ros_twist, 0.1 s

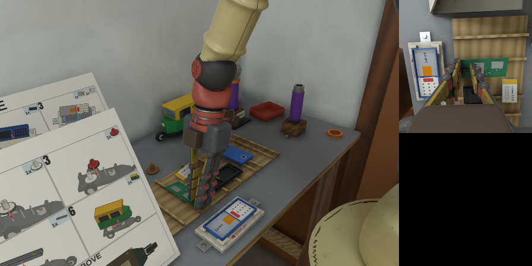R 398 161 35, -3 20 -98, 98 18 1, 20. Camera -45 452 492, 72 -49 -49, -58 -82 -3

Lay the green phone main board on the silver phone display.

twist: {linear: {x: 0.000, y: 0.000, z: 0.000}, angular: {x: 0.00, y: 0.00, z: 0.00}}
gripper: {position: 0.007}
